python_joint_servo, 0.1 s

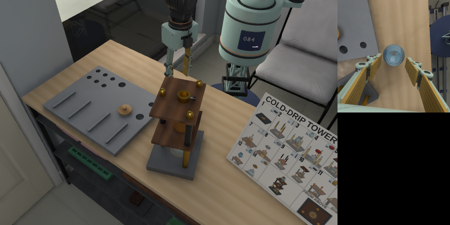R joints 37 37 125 0 18 -78, 525 -369 969, 0 0 -100, -66 75 0, 72. Torso joints 223. Base. Camera 1479 -336 1774, -67 -5 -74, -8 100 1
arm.servo_j([0.640, 0.650, 2.177, 0.001, 0.316, -1.361])
arm.gripper.move(0.072)
torso.move(0.223)
base.move(0.000, 0.000, 0.000)

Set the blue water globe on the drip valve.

arm.servo_j([0.637, 0.650, 2.175, -0.010, 0.319, -1.348])
